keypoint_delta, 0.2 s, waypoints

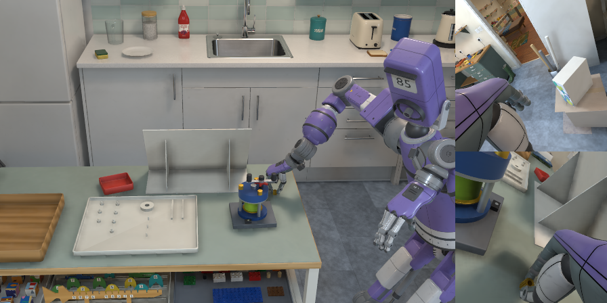R 207 1148 1846, 0 100 0, -97 0 24, 3, tips 15 33 124, 16 57 126, 7 45 63, -10 43 56. L 413 772 1051, 0 100 0, 83 0 56, 96, tips 15 12 123, 21 -106 124, 4 -106 125, -13 -107 122. Base. Camera 1169, 1 47 88, 100 -2 0

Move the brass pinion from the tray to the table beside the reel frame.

R500498501495501501503501498t502513496i502487496m500500500r500500500 L500500500 B500500500
